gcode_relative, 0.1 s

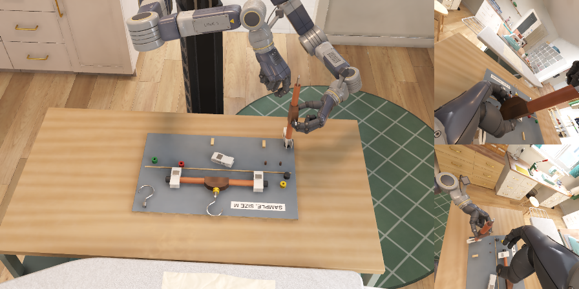R 521 -8 317, -19 -9 -98, 84 49 -21, 43, tips 15 18 124, 24 76 125, 6 76 125, -10 40 66, -22 39 59. L 537 83 163, -28 -94 -17, -94 24 25, 34, tips 14 -22 124, 24 -71 125, 6 -70 125, -10 -43 56, -22 -42 51. Base. Camera 1444 -514 1266, -61 22 -76, 34 94 0

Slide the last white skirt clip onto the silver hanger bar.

T1 G91 G1 X-1.4 Y-17.0 Z-18.4 A-2.1 B0.5 C-7.4 S42.9
T2 G91 G1 X0.0 Y0.0 Z0.0 A0.0 B0.0 C0.0 S19.3
